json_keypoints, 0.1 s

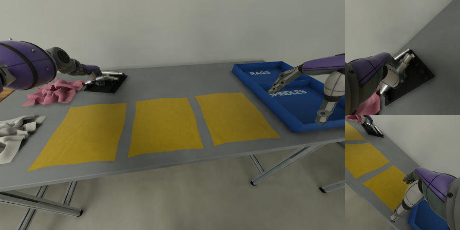R 420 -300 1042, 0 0 -100, 94 34 0, 96, tips 15 -12 123, 21 106 124, 4 106 125, -13 107 122. L 747 373 888, 14 -2 -99, -98 14 -14, 0, tips 15 -52 117, 22 -56 124, 4 -50 121, -12 -57 120. Base. Head 0 46. Camera 188 0 1238, 70 0 -72, 0 -100 0
{"right": {"points": [420.2, -300.0, 1162.4, 366.0, -320.1, 1042.3, 475.0, -280.4, 1042.6], "thumb": [15.0, -12.0, 123.1], "index": [21.1, 105.6, 124.2], "middle": [4.0, 106.3, 125.3], "ring": [-12.5, 106.7, 121.6]}, "left": {"points": [730.2, 375.1, 1006.4, 737.1, 374.6, 886.2, 756.7, 371.7, 889.0], "thumb": [15.0, -52.0, 117.3], "index": [21.7, -56.3, 124.0], "middle": [3.5, -50.1, 121.4], "ring": [-11.8, -56.7, 120.4]}, "base": [0.0, 0.0, 0.000], "head": [0.000, 0.800]}

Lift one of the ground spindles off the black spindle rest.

{"right": {"points": [419.9, -300.2, 1162.5, 365.7, -320.3, 1042.3, 474.7, -280.5, 1042.6], "thumb": [14.9, -12.0, 123.1]}, "left": {"points": [729.8, 374.4, 1008.0, 737.0, 374.2, 887.8, 756.6, 371.3, 890.6], "thumb": [15.0, -49.5, 117.3], "index": [21.7, -57.2, 123.5], "middle": [3.5, -52.6, 121.5], "ring": [-11.8, -59.2, 120.4]}, "head": [0.000, 0.798]}
